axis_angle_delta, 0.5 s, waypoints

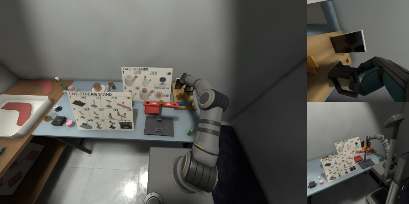R 679 -124 939, 0 -53 -85, 100 -1 0, 11, tips 13 25 104, 21 49 106, 6 50 105. Base. Head 2 52. Camera 16 161 1543, 62 2 -78, 4 -100 0

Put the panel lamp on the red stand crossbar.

position: -6.9 8.7 8.8; rotation: -0.10 -0.46 -0.88 0.8; gripper: 0.0; thumb: 0.2 1.4 -0.4; index: -0.2 -0.8 -0.3; middle: 0.0 -0.6 -0.2
base: 0.0 0.0 0.0
head: -0.1 -0.2
